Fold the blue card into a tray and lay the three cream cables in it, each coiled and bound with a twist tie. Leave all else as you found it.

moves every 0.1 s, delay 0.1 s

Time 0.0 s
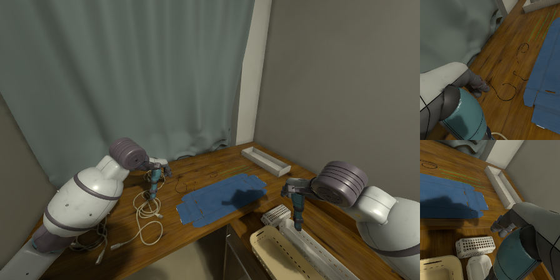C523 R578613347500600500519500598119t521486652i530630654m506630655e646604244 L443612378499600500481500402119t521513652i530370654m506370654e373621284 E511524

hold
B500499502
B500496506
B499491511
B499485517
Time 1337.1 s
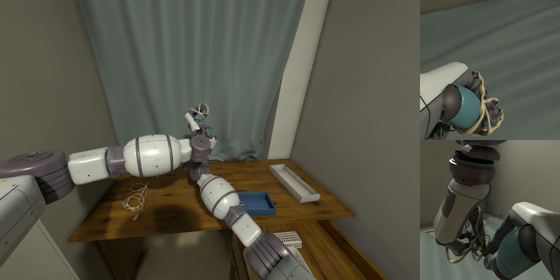C522 R490555431473432569573439468000t520551651i525563653m509556579e544622312 L492534431552464578585515450000t520445653i532438655m506438654e392556323 E500523

Lt502486495i498511496m500505498
Li498511496
R501499500 L502499499
R501499499 L503499499t503485495
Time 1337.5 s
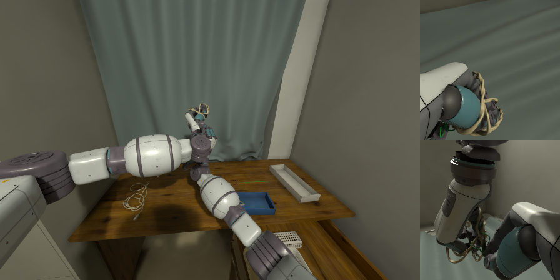C522 R490555431473432569573439468000t520551651i525563653m509556579e545622312 L492533432552463577585514450000t520446654i531438655m505438655e392556323 E500523

hold
hold
hold
R501501497501500500500e499503497 L499501497500493496500
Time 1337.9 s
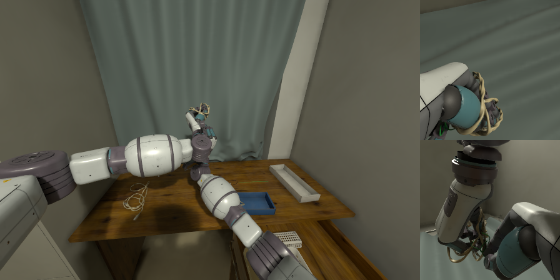C522 R490555431473432569573439468000t520551651i525563653m509556579e545622312 L493533431552463577585514450000t519446654i531438655m505438655e392556324 E500523

R502502494501501499500e498507494 L499502494500486493500e524527509
R503504493501502499500e498509493 L501503493499483491500t503483494i498512495m501505497e533544510
R504503493502502499500e498507495 L500504494499482490500t504480493i498514495m501506497e537548508
R503502493502502500500e498505496 L499502494500482490500t504477491i498516493m501507496e542544507
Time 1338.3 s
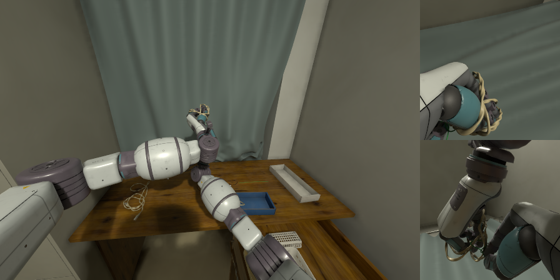C522 R491556429473432568571439467000t520551651i525563653m509556579e545625310 L492534430536460584593507463000t519446654i531438655m505438655e400565326 E500523

R502501494502502500500e499504496 L498502494501482490500t505475490i498518493m501508496e545542505
R502502494502501500500e500504497 L498503494501482490500t505472488i498520491m501509495e548540504
R503502494503501499500e500503498 L498503494500482490500t506469486i499522490m501510495e551536502
R503502495e501502498 L499503495500481491500e551527502
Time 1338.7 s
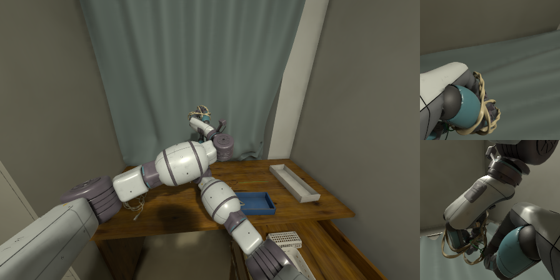C522 R492556427475431567570439463000t520551651i525563653m509556579e544627308 L490534428513458590599496484000t518446654i528437655m505438654e417582328 E500523

R503501496502501500500 L499502495500481491500e551519501
R502502496502501500500 L499503495501482490500e550514501
R502501497503502500500 L498502495501482490500e551510500
R502501498 L498502496500482490500e553509498
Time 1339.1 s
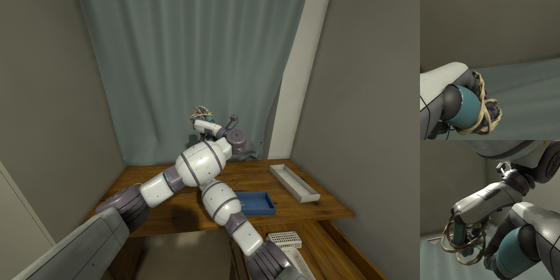C522 R493557424475428565569440460000t520551651i525563653m509556579e544627307 L488535425481459589597481512000t518445653i531438655m504438655e437591329 E500523

R502500498502501501500 L499501496500482491500e550501499
R502501498502501501500 L499502496500482491500e549496498
R501500498502501501500 L498500496500482490500e556498494
R501498499502500501500 L498500496500482490500e564499489
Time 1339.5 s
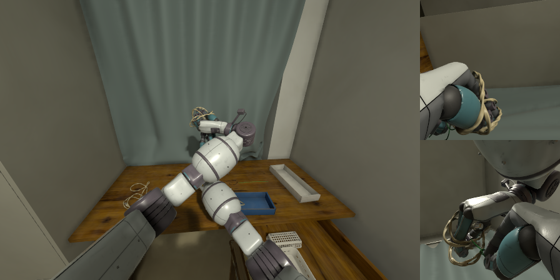C522 R494557423477426563569442457000t520551651i525563653m509556579e544627308 L486536423454463581588469536000t518445653i531438655m504438655e457593328 E500523

R501500499502500501500e503495505 L499503496499482491500e566495487
R501499499502501501500e504492507 L499501496500482491500e564485487
R501499500502501501500e503492506 L499501497500483491500t507471487e559476488
Re501496504 L500503498
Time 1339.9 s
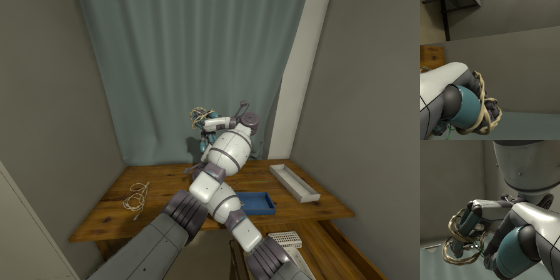C522 R494557423479424561570444455000t520551651i525563653m509556579e544625310 L484536421431471566571458557000t518445653i531438655m504438655e483590323 E500523

L500502499500496498500e515492497
Lt506473489i498519492m502509496
Lt505480493i498515494m502507497
Lt505486496i499511496m502505498
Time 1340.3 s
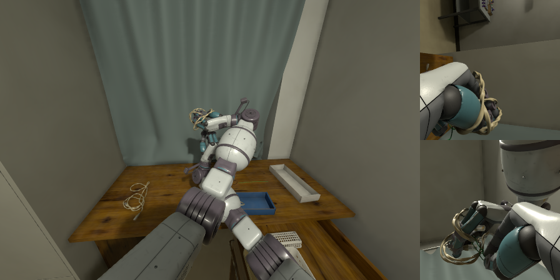C522 R494557423480423561570445454000t520551651i525563653m509556579e545624310 L484537420423474559563455563000t518445653i531438655m504438655e493585321 E500523

Lt505486495
hold
hold
hold
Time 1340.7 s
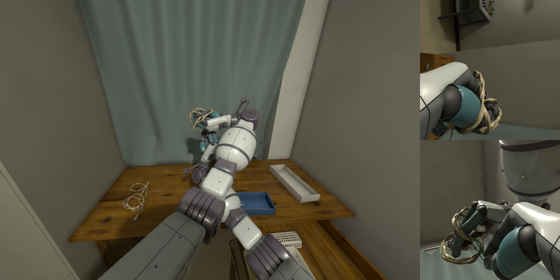C522 R494557423480423561570445454000t520551651i525563653m509556579e545624310 L484537420423474559563455563000t518446653i531438655m506437655e493585321 E500523

L500499501500507503500e486517500
R500500500499500499500 L501499503500514507500e470532500
R499501500498499498500e500506495 L501501503500517509500t504483495i498511496m501506497e459536501
R498500501498499499500 L501499503501518510500t505480493i498513495m501507496e454529503
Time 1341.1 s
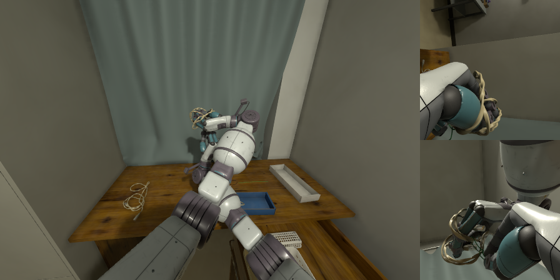C522 R494557423479424561569445454000t520551651i525563653m509556579e545624310 L484536421431471566571458557000t518446653i531438655m506438655e487591321 E500523

R498500501498499499500 L502498503501518510500t505481493i499512495m501506496e450522504
R498500501497499499500 L502500504500517510500t505480493i499514495m500507496e448516505
R499501502e499506496 L502499504500517510500t506477491i499515494m500508496e446510506
R499500502498499500500t505523491i504478489e496504497 L502500504500517509500t506475490i498516493m501509495e450510503
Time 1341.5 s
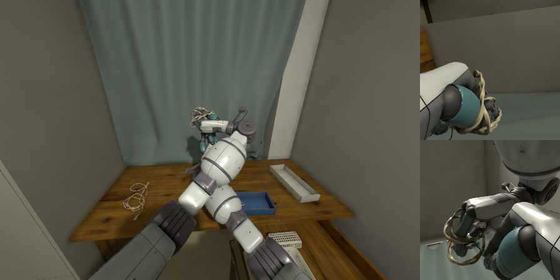C522 R494557423477426563569442457000t520551651i525563653m509556579e546626309 L486536423451464579586467539000t518446653i531439654m506437655e468601323 E500523

R498500502498499500500t504511496i502490495m500499503e498502497 L500499504500515508500t507472488i498519492m502510495e461510498
R498499501t502489501i498513501m500498509e499501498 L500498503500513507500t507470487i497520491
R499500501499500500500t501473502i495528501m500500510e499501498 L501499502501510505500t506473488i497518492
Rt501469502i495530501m500498510e500502499 L501500502501507503500t505480492i498514494m500508496
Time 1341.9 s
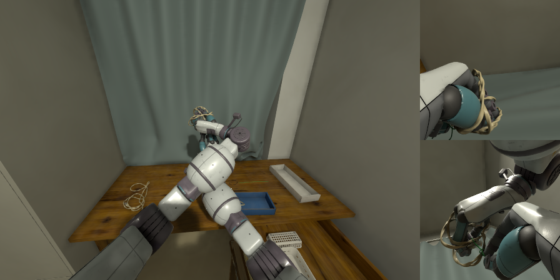C522 R493557424476428565569441459000t520551651i526564653m509555580e545627308 L488535425474459588596479518000t518445653i531439654m506437655e451605323 E500523

Ri497522500m500498505 Lt505484495i498510496m500506497
Rt500491500i499508500m500499504 L500500501500501501500t505486495
Rt500499500m500501502 Lt505485495
hold
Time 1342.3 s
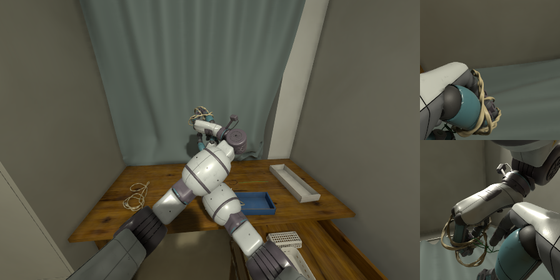C522 R493557424476428565569440460032t521521653i521594654m509553591e544627307 L489535425483458589598482510000t517446653i530439654m506437655e447606322 E500523

hold
hold
hold
R500501501
R501509505
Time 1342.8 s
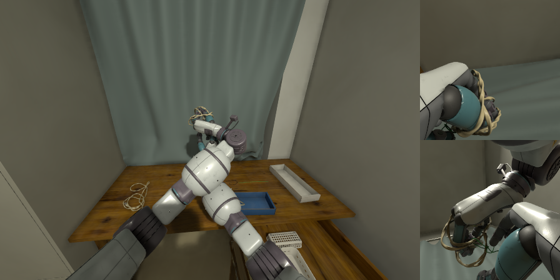C522 R493557424476428565569440460033t521522653i521595654m509554593e544627307 L489535425484458589598483510000t517447653i529440654m506438655e447607322 E500523

R502518509499499500500 L500499500500502501500
R501520511e500493505 L500499502500507504500
R499516511499499500500e502489508 L500499504500512507500
R498511511498499500500e500489507 L500498505500516508500t506483494
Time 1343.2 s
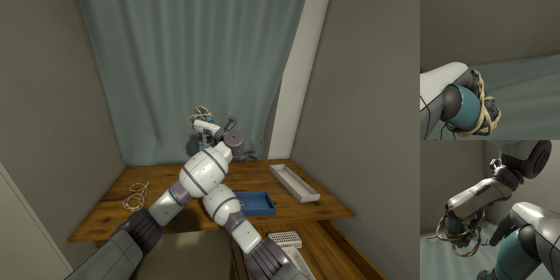C522 R493564428475429566570440461032t521522653i521595654m509554593e543626309 L489535426491457590599486504000t517447653i529440654m506438655e444607322 E500523

R498511511497498500500e497493504 L500498504500517509500t506480493i499512495m500507497
R498509510e496494505 L501498504500518509500t507477491i499514494m500508496
R498507510498499500500e497493506 L502499505500518509500t507474490i499516493
R497505510498499501500e498492506 L502499506501518510500t508471488i500517492m501509495
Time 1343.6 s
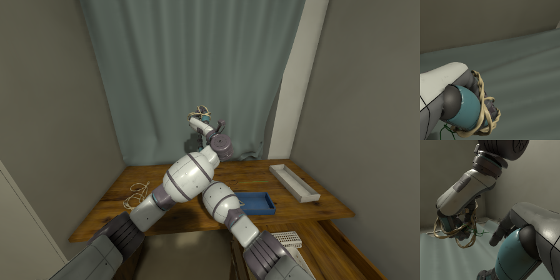C522 R493568432474430567571439464032t521522653i521595654m509554593e543622312 L491534428518458589598498480000t516446653i528440654m505438654e430609319 E500523

R498503509498498501500e498491506 L501497507501518510500t508468487i499518492
R496503509498498501500e498491506 L501498506500519510500m502510495
R497501508498498501500e498491505 L501497505500517509500t508470487
R498501505 L501499503500511506500
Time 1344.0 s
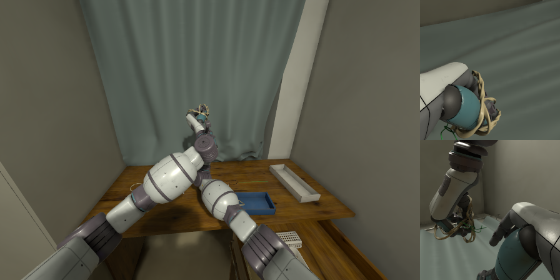C522 R492569436473432568572439467032t521522653i521595654m509554593e542618314 L493533430545461581589511456000t515444653i529443653m506438655e414607317 E500523

hold
Lt509473489i499514494m500510495
Lt508480493i500510496m500508496
Lt507487496i499506498m500505498
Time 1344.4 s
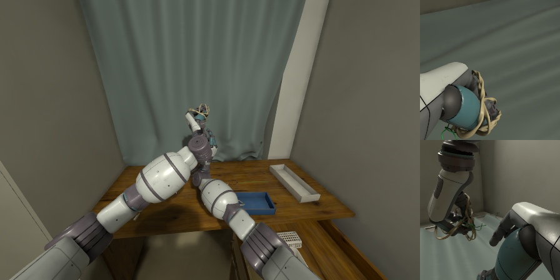C522 R491570437473432568573439468032t521522653i521595654m509554593e541617315 L493533431551463578586514450000t516444653i531443653m505438655e408606315 E500523

Li498505498m501505497
R499500500 L499500501
R499500500 L498500501
hold
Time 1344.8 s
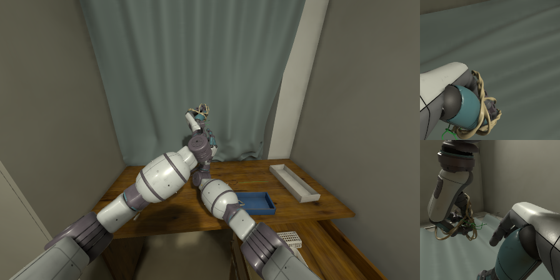C522 R491570437473432568573439468032t521522653i521595654m509554593e541617315 L493533431551463578586514450000t516444653i530442653m505437655e408605316 E500523

hold
hold
R503497498498498499500 L501499503500507504500
R506493495497496498500 L502498506500514507500
R508491493497495498500 L500496507500517509500t507486495i499507497m501506497
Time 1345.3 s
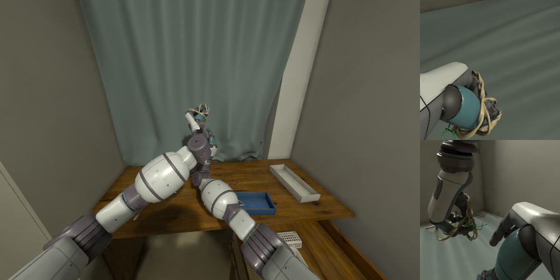C522 R491569437472433569573439470032t521522653i521595654m509554593e542618315 L493533432555464576584516447000t516444653i530442653m505437655e406605315 E500523

R507491492497495498500 L502496506500517509500t507483494i499509496m501507497
R508492493497495498500 L503496505500517509500t508480492i499511495m501508496e472476497
R509492493497494498500 L504496503500518508500t508477491i498513494m501509495e474475498
R509491492497494498500 L504494502500518507500t508475489i498514493m502510495
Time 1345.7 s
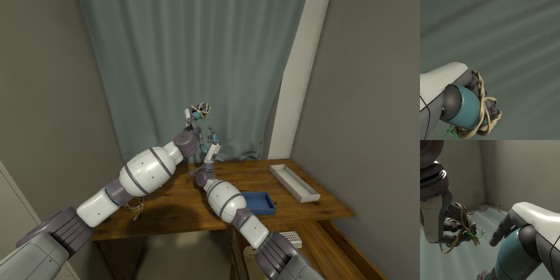C522 R494566434465437570573435478032t521522653i521595654m509554593e553623311 L495532434575472560566525430000t516443652i531443653m505437655e395597314 E500523

R509490491496494497500 L506494500499518507500t509473488i499516492m502511494
R509489491496493497500 L509490496498518506500e480466502
R511488491496493497500 L511488492498518505500e481460502
R511488490496493497500 L515487486497518503500e483459502
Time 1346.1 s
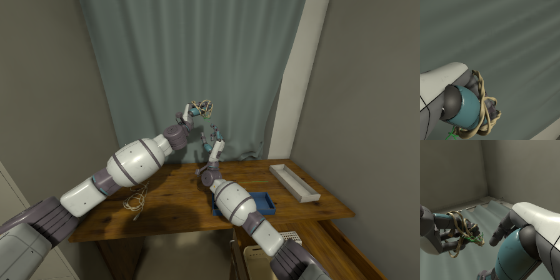C522 R498562431457443570572432489032t521522653i521595654m509554593e565627308 L499530433590479539544529415000t515442652i529443653m505436655e387586314 E500523

R512486489495492497500 L517484481496518502500e486460502
R513487489495491497500 L520483478495518501500e489464503
R513485489495491497500 L520482478494518501500
R513485489495492497500 L519482480493518500500
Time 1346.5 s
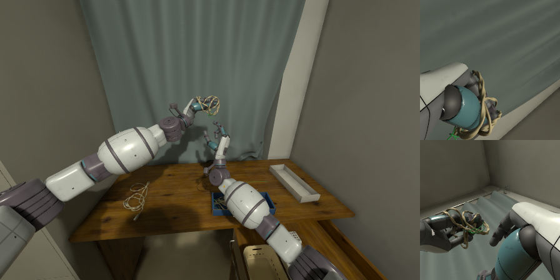C522 R502557427447450568570428502032t521522653i521595654m509554593e577628304 L506524425597483516520526406000t515442652i529443653m505436655e382572315 E500523

R513484489494491497500 L513480483493515499500
R515483487493489496500 L502478493490510497500e497474501
R518480485493488495500 L490476503486505495500e492465498
R519478484493487495500 L484475509483502495500e489456495
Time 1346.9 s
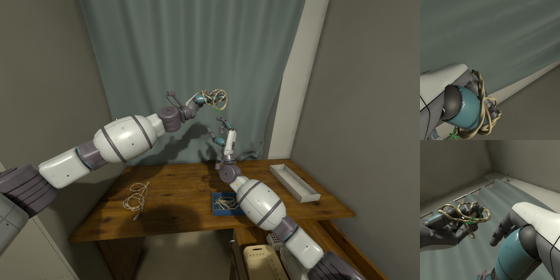C522 R506551422437457565566426515032t521522653i521595654m509554593e590627299 L512517417598482499502516401000t515442652i529443653m505436655e381562316 E500523

R518479484492487495500 L482476511482501495500e488453493
R519477484492487495500 L481475512483501494500e490452492
R518478484492487495500 L480475513482500494500e492453492
R518478484492487495500 L481474512482500494500e494455491
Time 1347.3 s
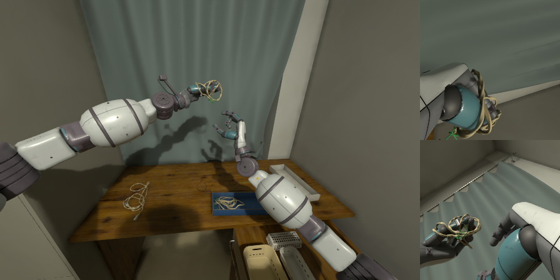C522 R514542415422470555555425537032t521522653i521595654m509554593e606622296 L504505422596472501498490401000t515442652i529443653m505436655e377545314 E500523

R517480486492488495500 L483476511483500495500e496459491
R512485491495492497500 L488481506489500496500
hold
L499503502
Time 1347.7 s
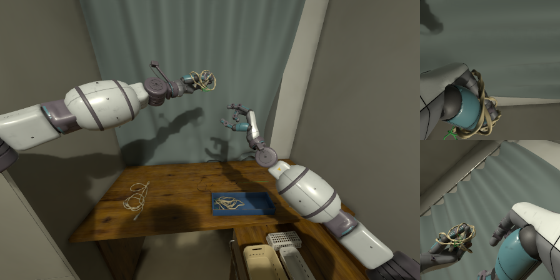C522 R520534409412480544543427553032t521522653i521595654m509554593e619613293 L497495427594465507496469405000t515442652i529443653m505436655e375531312 E500523

Lt509479492i500512495m501510495
Lt508486495i500507497m501508496
Lt508489497i500505498m501507497
R501499498 L502498498
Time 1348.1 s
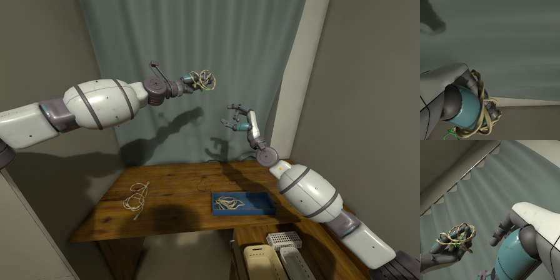C522 R520534409412481544543427553032t521522653i521595654m509554593e620613292 L497496427593465508496468405000t516442652i531443653m505436656e375531311 E500523

L502499498
R501501500
hold
hold
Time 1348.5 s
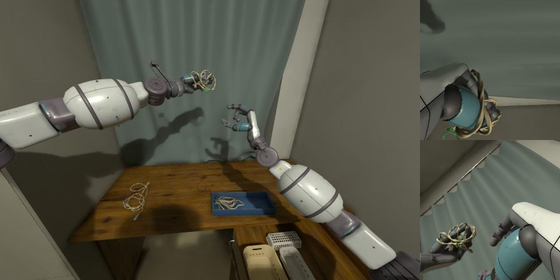C522 R520534409412481544543427553032t521522653i521595654m509554593e620613292 L498496427594465508496468405000t516443652i530443653m505435656e375530311 E500523

hold
hold
hold
R505496501492492510500
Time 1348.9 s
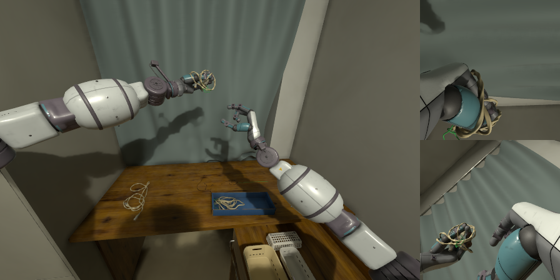C522 R520534409412481544543427553032t521522653i521595654m509554593e620613292 L497496427594465508496468405000t516443652i530443653m505435656e375530311 E500523

R509493502484484521500
R512493503481481526500e502499500
R511495504481481526500e504497500
R512495505481481526500e500501500
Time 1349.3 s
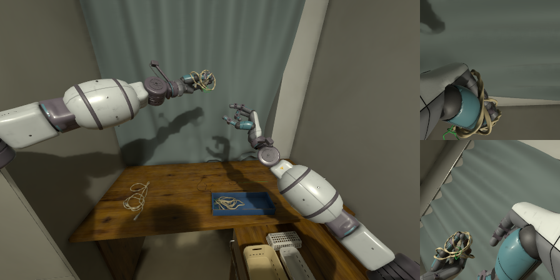C522 R523532409412466532546449573032t521522653i521595654m509554593e620614292 L497496427594465508496468405000t516443652i530443653m505435656e375530311 E500523

R511497506480481526500e496505499
R511499507480482527500e496504499 L500500500
R510499507481482527500e498502500
R510502508481483527500e499501500
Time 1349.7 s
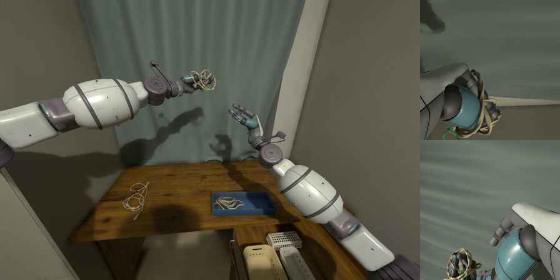C522 R529529411422441522535489593032t521522653i521595654m509554593e618615292 L497496427594465508496468405000t516443652i530443653m505435656e375530311 E500523

R510504509481483527500e501500500
R510504510481483527500e501499500
R510506510481483527500
R509507510481483527500
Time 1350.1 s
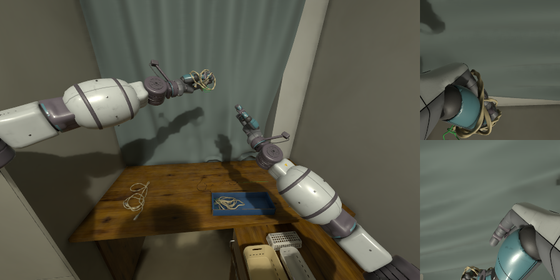C522 R534529414445420524507524597032t521522653i521595654m509554593e617616292 L498495427594465508496468405000t516443652i530443653m505435656e375530311 E500523

R508508510481483527500
R507510511481483527500
R506511511481484528500
R504513510481484528500
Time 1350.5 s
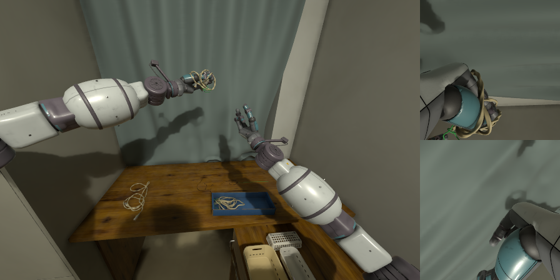C522 R539532419472411536469544584032t521522653i521595654m509554593e617617292 L498496427594465508496468405000t516443652i530443653m505435656e375530311 E500523

R503514510481484528500
R502514509481485528500
R501515508480485528500
R498516507480485528500
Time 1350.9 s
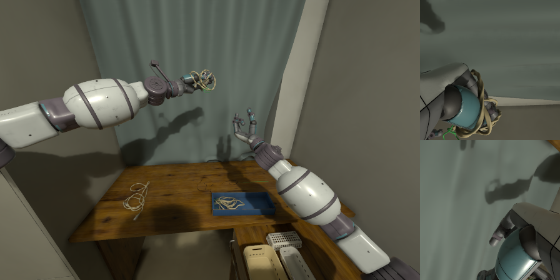C522 R541538424498418557433543560032t521522653i521595654m509554593e616618292 L498496427594465508496468405000t516443652i530443653m505435656e375530311 E500523

R496516507480485528500
R494517506480485528500
R494517504481486528500
R492517502480486528500e495505499
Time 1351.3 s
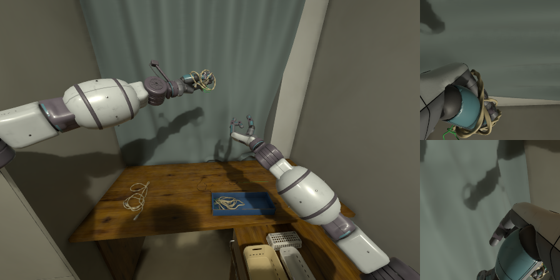C522 R541545428512437577411527536032t521522653i521595654m509554593e616618292 L498496427594465508496468405000t516443652i530443653m505435656e375530311 E500523

R490516501480486528500
R490514500480486528500
R489516499479487528500
R487514497479487528500
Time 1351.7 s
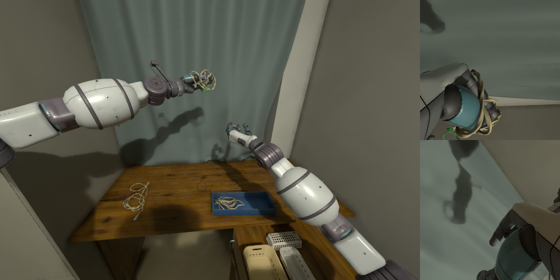C522 R537555430514472595401489511032t521522653i521595654m509554593e614620292 L498496427594465508496468405000t516443652i530443653m505435656e375530311 E500523

R486513495479487528500
R486511494479487528500
R485510493479487528500
R485507492479488528500e486512500
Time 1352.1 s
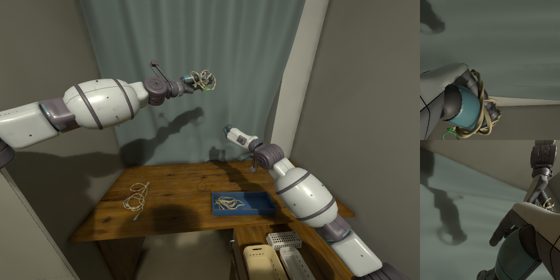C522 R530562428500505600413451503032t521522653i521595654m509554593e611623291 L498496427594465508496468405000t516443652i530443653m505435656e375530311 E500523

R485506491478488528500e482515499
R484505490478488528500
R485501490478488528500
R486501489478488527500
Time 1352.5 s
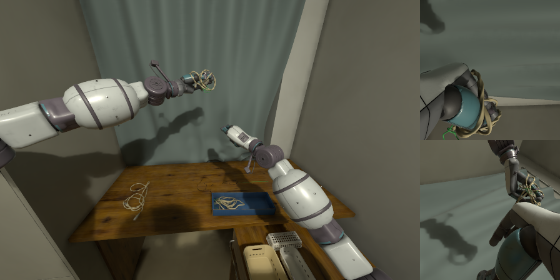C522 R523565424475531592439422510032t521522653i521595654m509554593e604628291 L498495426594465508496468405000t516443652i530443653m505435656e375530311 E500523

R486499488478489527500
R487496488477489527500
R486495489477489527500
R486494491477489527500
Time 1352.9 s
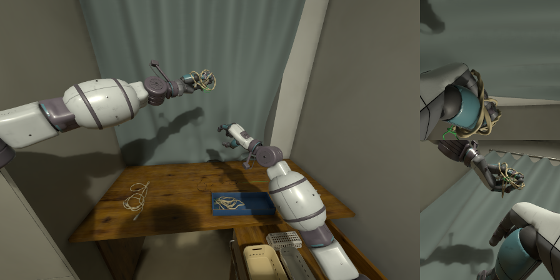C522 R515566418445542572470410530032t521522653i521595654m509554593e595634291 L498496427594465508496468405000t516443652i530443653m505435656e375530311 E500523

R485493492476489527500
R486489494476489527500
R485488495476489526500
R485488496476489526500e477503505
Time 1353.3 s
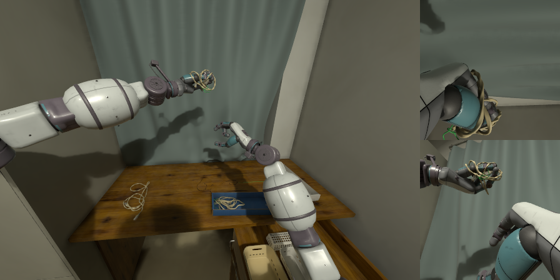C522 R509563414422538550495417555032t521522653i521595654m509554593e582638292 L498496427594465508496468405000t516443652i530443653m505435656e375530311 E500523

R485488497476489526500e490499505
R486487497476488526500e502495505
R487486497476487526500e499495505
R489486497475487525500e501495505
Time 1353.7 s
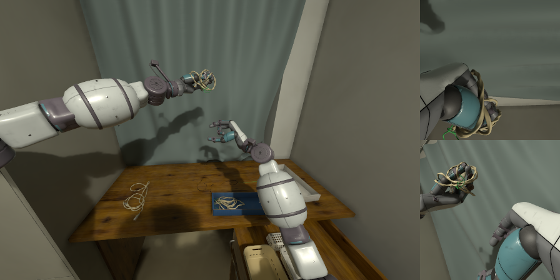C522 R501556411404514522512446584032t521522653i521595654m509554593e577638294 L498496426594465508496468405000t516443652i530443653m505435656e375530311 E500523

R489486498475487525500e498497505
R490485498476486525500e502495505
R492485499476485525500e496496505
R494485499476485524500e498496505
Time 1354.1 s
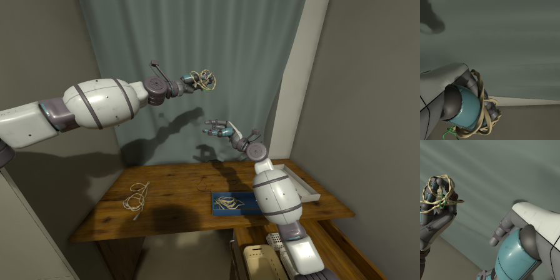C522 R497548409402482503506483598032t521522653i521595654m509554593e577636296 L498496426594465508496468405000t516443652i530443653m505435656e375530311 E500523

R494487499476484524500e499497504
R495486500476484523500e497497504
R495486500476483523500e501494505
R496488500476482523500e499496504
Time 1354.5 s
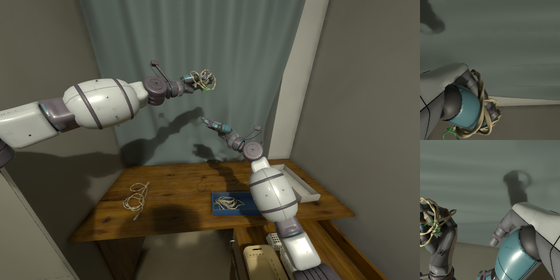C522 R495541408415448494483517597032t521522653i521595654m509554593e575634298 L498495426594465508496468405000t516443652i530443653m505435656e375530311 E500523

R498489501477482523500e500496504
R498489501477481522500e499496504
R499490501479482521500e495498503
R499494501487488513500e493501502
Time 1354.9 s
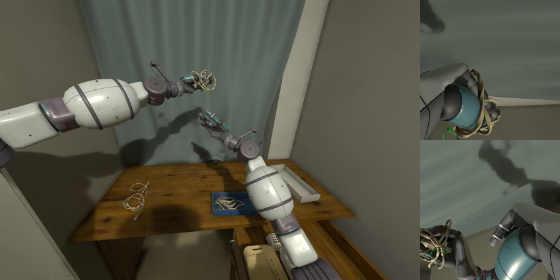C522 R494535409438421497450536579032t521522653i521595654m509554593e576633300 L498496427594465508496468405000t516443652i530443653m505435656e375530311 E500523

R499498500495495505500e496501501
hold
R501499500
hold
